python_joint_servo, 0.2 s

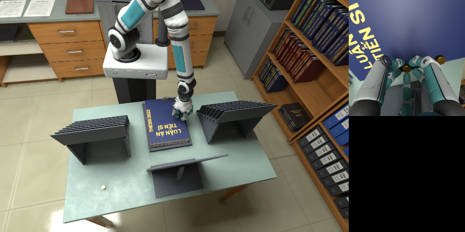R joints -55 31 132 0 17 -65, 277 306 77, 0 0 -100, -50 87 0, 27, tips 0 -22 146, 21 -7 147, 13 18 146, -13 17 147, -21 -7 147. Torso joints 753. Base. Camera 907 184 978, -57 7 -82, 2 100 8
arm.servo_j([-0.953, 0.535, 2.301, -0.002, 0.303, -1.138])
arm.gripper.move(0.027)
arm.move_thumb(0.000, -0.022, 0.146)
arm.move_index(0.021, -0.007, 0.147)
arm.move_middle(0.013, 0.018, 0.146)
arm.move_ring(-0.013, 0.017, 0.147)
arm.move_little(-0.021, -0.007, 0.147)
torso.move(0.753)
base.move(0.000, 0.000, 0.000)

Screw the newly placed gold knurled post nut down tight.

arm.servo_j([-0.953, 0.536, 2.300, -0.002, 0.303, -1.592])
arm.gripper.move(0.028)
arm.move_thumb(0.000, -0.022, 0.147)
arm.move_middle(0.012, 0.017, 0.146)
